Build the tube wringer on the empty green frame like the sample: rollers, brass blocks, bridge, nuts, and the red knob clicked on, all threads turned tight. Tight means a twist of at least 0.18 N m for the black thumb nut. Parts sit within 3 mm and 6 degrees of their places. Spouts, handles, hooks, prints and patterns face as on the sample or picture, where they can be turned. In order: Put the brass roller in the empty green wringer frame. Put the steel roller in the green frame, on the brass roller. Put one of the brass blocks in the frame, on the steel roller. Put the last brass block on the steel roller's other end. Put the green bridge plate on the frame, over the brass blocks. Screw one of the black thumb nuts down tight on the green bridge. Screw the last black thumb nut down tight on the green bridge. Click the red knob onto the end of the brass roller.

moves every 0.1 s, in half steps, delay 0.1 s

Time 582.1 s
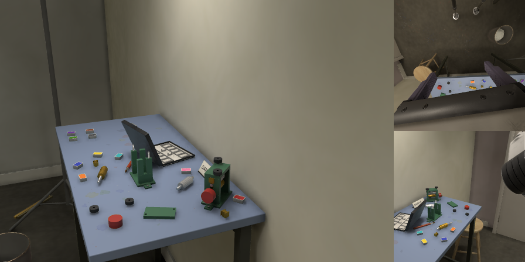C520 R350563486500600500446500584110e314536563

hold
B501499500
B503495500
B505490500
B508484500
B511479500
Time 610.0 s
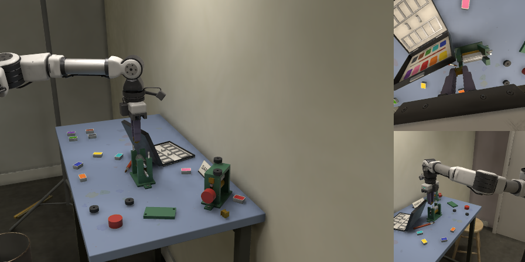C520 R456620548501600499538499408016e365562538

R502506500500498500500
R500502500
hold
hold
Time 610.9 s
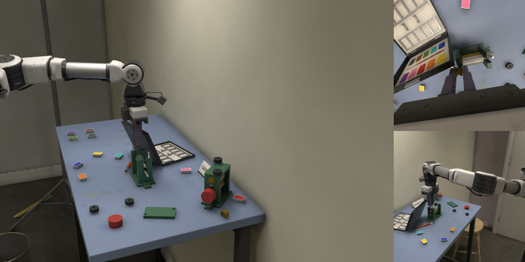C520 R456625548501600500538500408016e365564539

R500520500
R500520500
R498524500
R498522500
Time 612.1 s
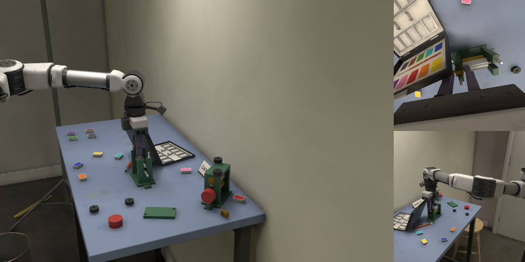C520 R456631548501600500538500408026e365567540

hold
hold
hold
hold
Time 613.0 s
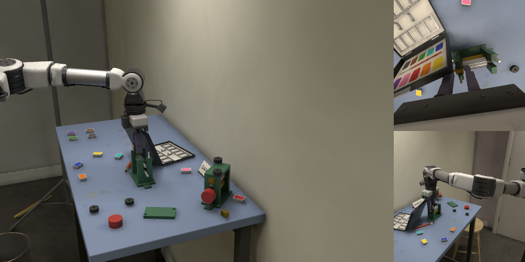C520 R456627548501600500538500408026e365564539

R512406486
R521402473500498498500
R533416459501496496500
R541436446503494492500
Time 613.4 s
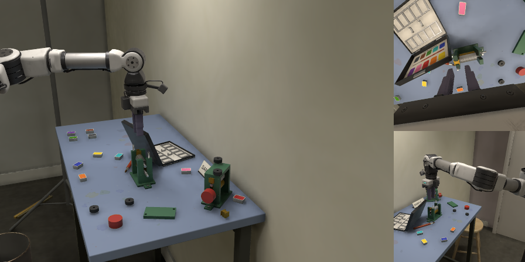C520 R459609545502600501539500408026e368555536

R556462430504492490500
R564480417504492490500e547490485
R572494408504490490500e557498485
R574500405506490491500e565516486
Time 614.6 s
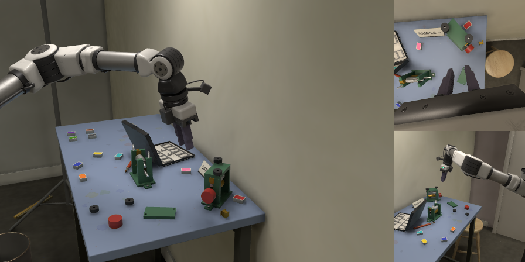C520 R500605494520597513556500417026e407554519

R576572448508492489500
R569584461508492489500
R558590479506492491500
R550588494503494494500
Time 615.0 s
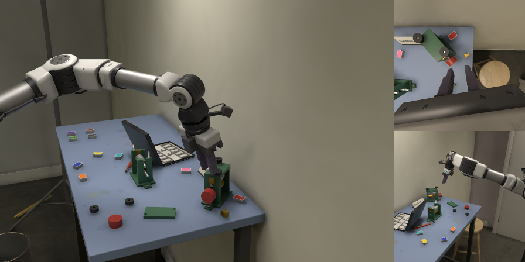C520 R515620483525595519560500420026e420562510

R536578504503496496500
R525566506
R515548509
R511534508
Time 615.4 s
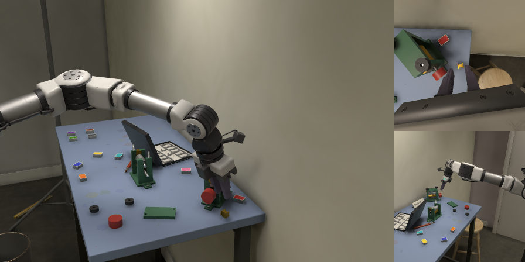C520 R522635484527594521562500422026e424569507

R505518505
hold
hold
hold
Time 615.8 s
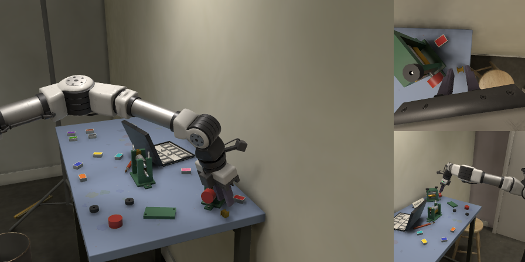C520 R523638484527594521562500422026e425571507

R500514500500502500500
R498530500
R498538500500502500500
R498532500
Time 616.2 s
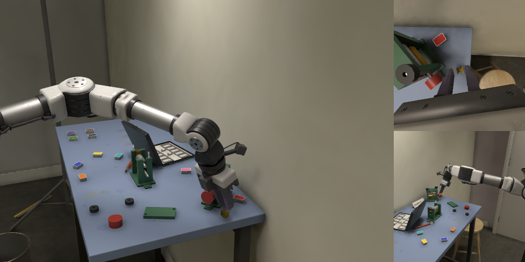C520 R523643484527594521562500421026e425573508

R500526500
R500520500
R500512500
hold
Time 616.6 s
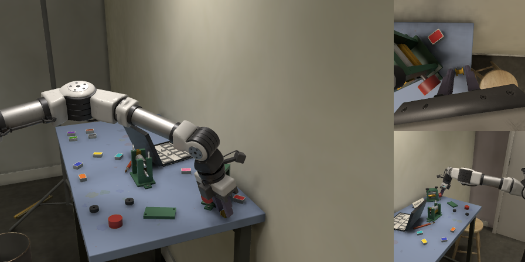C520 R523647484527594521561500421026e425575508

hold
hold
R500500500500500500474
hold
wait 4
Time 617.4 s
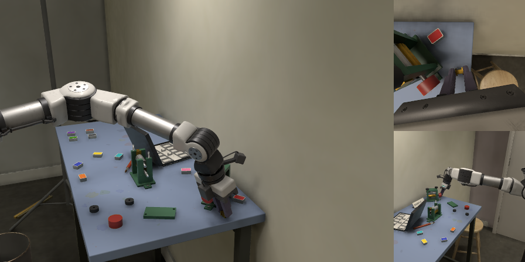C520 R523647484527594521561500421016e425575508

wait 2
R498484498
R492462497
R472436495
R450422496500502500500
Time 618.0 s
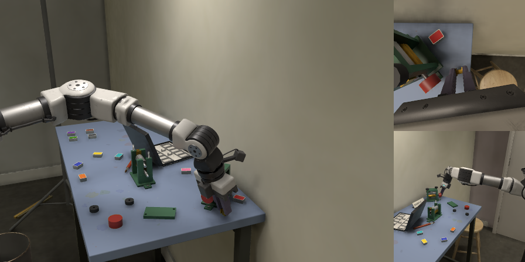C520 R522642484527594521561500421016e423571509

R428422504500506500500
R413430514500510502500
R402444529500512502500
R398456540500514502500
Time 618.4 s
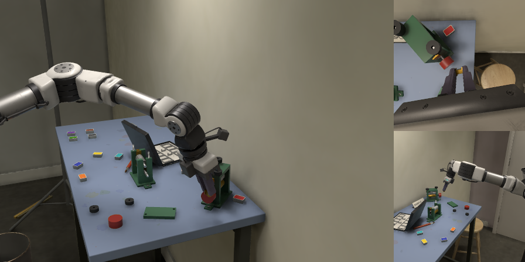C520 R507627485529594520557500418016e409560519

R398468552500514502500
R401476563500512502500
R407484574498512502500
R415490583498512500500
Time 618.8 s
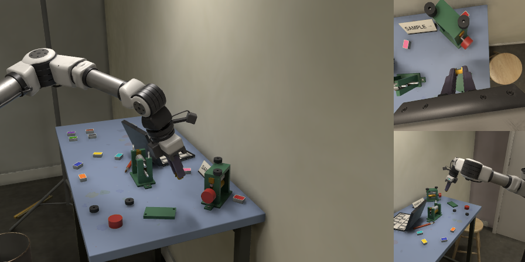C520 R487621496530594517550500413016e388556531

R424494593500512500500
R432498596500512502500
R442498594500512502500
R451500587500510500500
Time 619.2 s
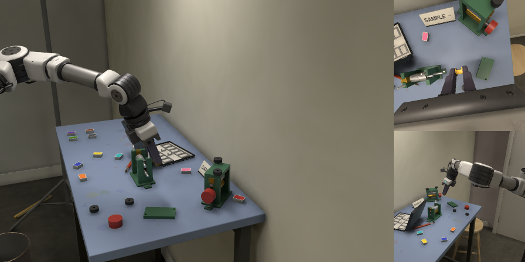C520 R472620514531594514542499409016e367557537

R461500575500506500500
R470500562
R478500547
R485500532
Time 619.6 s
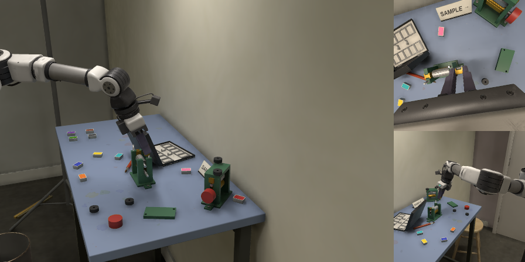C520 R465620528532594513539499408016e357560538

R493500517
hold
hold
hold
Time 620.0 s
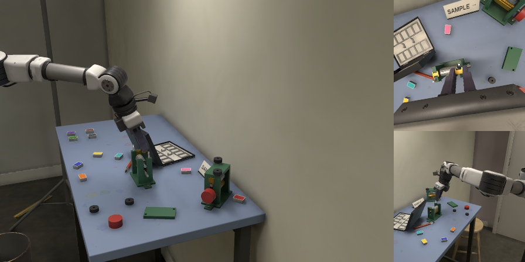C520 R463620531532594513539499408016e355560539

R498500500
R498502500
R500508500
R500514500
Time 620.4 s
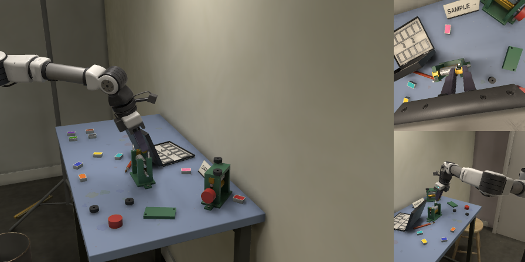C520 R463620531532594513539499408016e355560539

R500520498500502500500
R500522498
R500522500e501516504
R500520500e501516504
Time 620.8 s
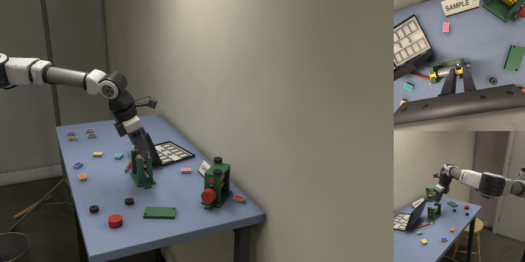C520 R463625531532594513538499408016e356562539

R500522500
R500524500
R500520500
R500514500
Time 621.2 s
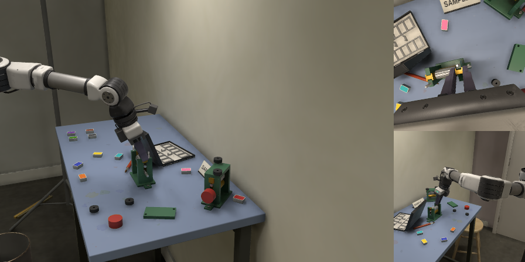C520 R463629531532594513538499408016e356565540

hold
hold
hold
hold
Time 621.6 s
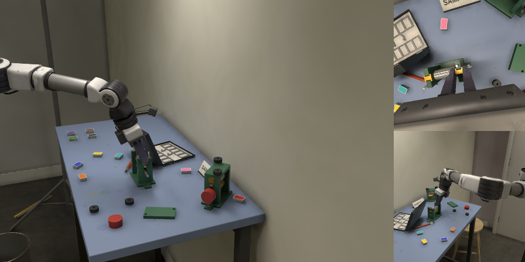C520 R463630531532594513538499408016e356565540

R500502500500500500510
hold
hold
hold
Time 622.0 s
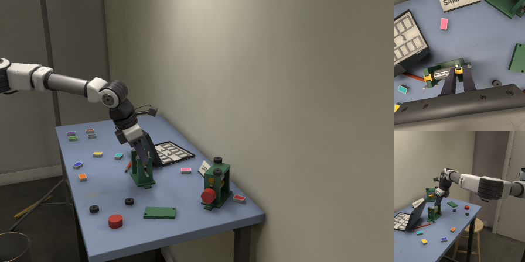C520 R463630531532594513538500408026e356565540

hold
hold
hold
hold
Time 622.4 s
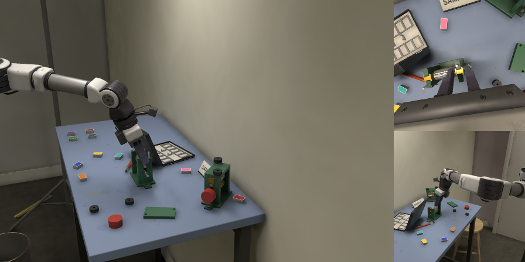C520 R463630531532594513538499408026e356565540

hold
hold
hold
hold
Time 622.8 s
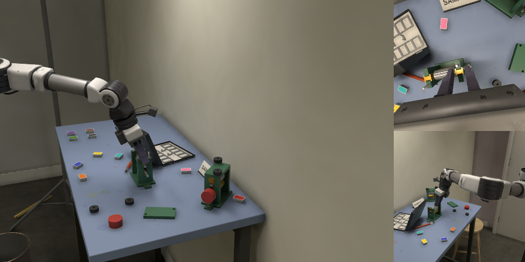C520 R463630531532594513538499408026e356565540

hold
hold
hold
R500486500
R500470500
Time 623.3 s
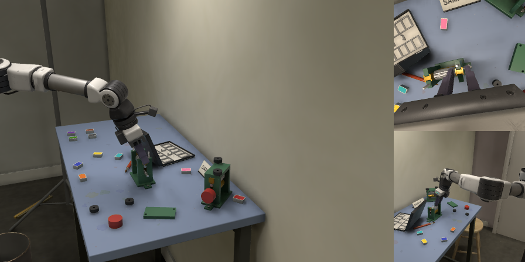C520 R463630531532594513538499408026e356565540

R501448496499504504500
R501432492497508508500
R508426479496512510500
R512432465496514510500
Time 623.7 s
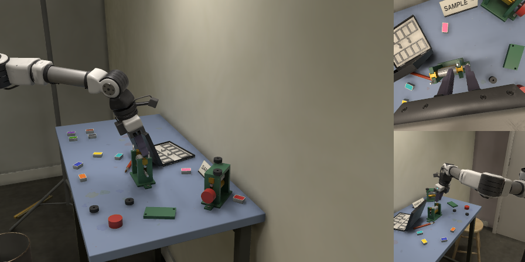C520 R464619530529595510535499406026e357559538

R519450448496514510500
R523470433496514512536
R530492414498516512500
R537508401498518514500
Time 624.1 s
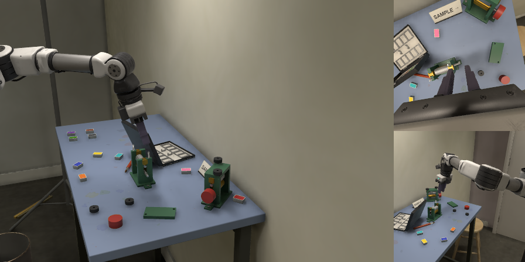C520 R467610519523597505525499403026e367555536

R540524395498518514500
R537538399497520516500
R531558410498520514500
R526574425498518514500
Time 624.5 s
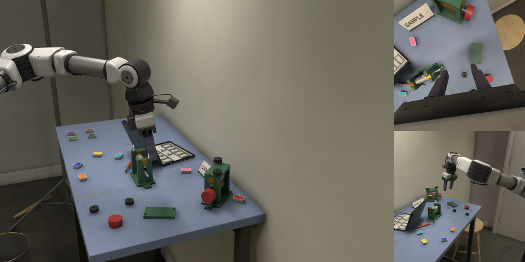C520 R475615499513599502512500401062e385556532

R519584444498516514500
R512584462500516512500
R506576479500514510500
R502562490501510508500
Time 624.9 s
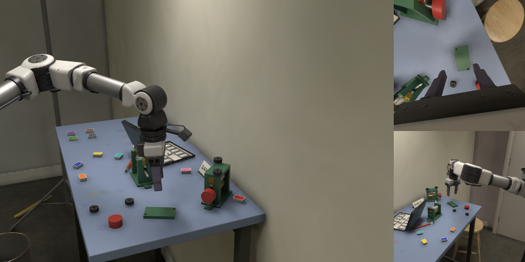C520 R478632488505600500501500400062e396564529

R501546496499508506500
R498532498499506504500
R498518500
R500506500
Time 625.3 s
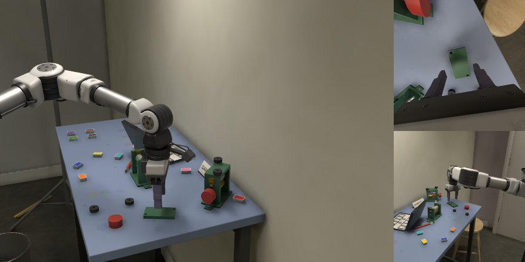C520 R478641487500600500495500400062e399568529

hold
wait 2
R500514498
R500528498
R498536498
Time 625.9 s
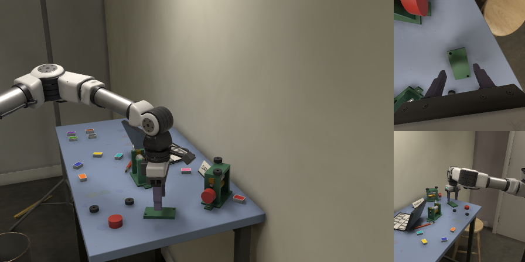C520 R478642487500600500496500400062e399569529

R500530500
R500526500
R500520500
R500514502
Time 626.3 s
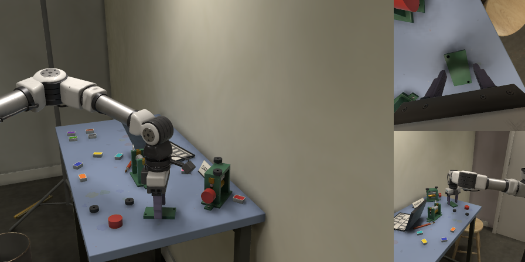C520 R478648487500600500496500400062e400572529

hold
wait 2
R500500500500500500460
R500500500500500500460
R500500500500500500460
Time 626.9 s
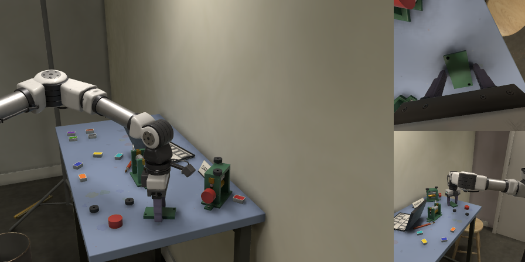C520 R478650487500600500496500400062e400572529

R500500500500500500460
R500500500500500500460
R500500500500500500490
R500500500500500500490
R500500500500500500490
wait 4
R498476500500506500500
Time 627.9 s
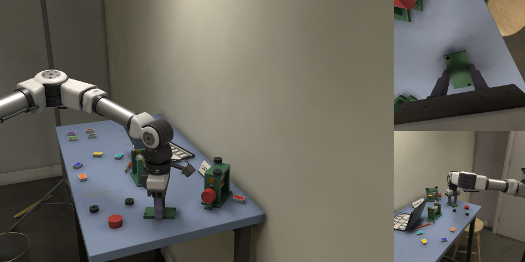C520 R478650487500600500496500400045e400572529

R498450502500514500500
R495426505500524500500
R490418511500532500500
R480416523500538500500
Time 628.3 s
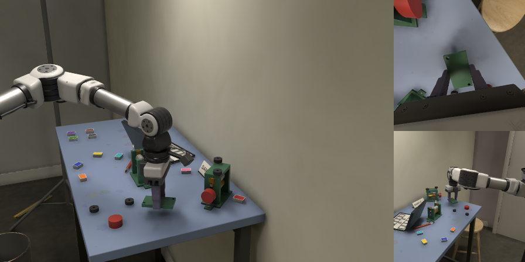C520 R477637488501600500481500402045e397566529

R472420536500540500500
R462432548500542500500
R456446558500542500500
R454462569500540502500
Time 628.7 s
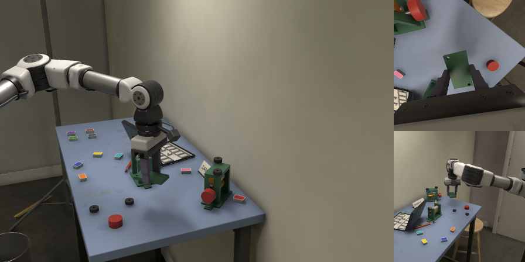C520 R470623497501600500454500411045e386560533

R455474576500540502500e437510524
R460486583500540502500e444516521
R466494586500542500500
R475498589500542500500
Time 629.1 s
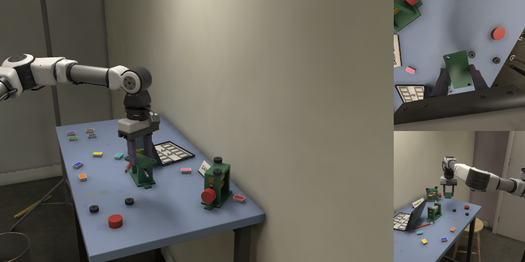C520 R462619513501600499431500428045e374563537

R481500590500540500500
R490500586502538500500
R495500578502534500500
R497500566502530500500
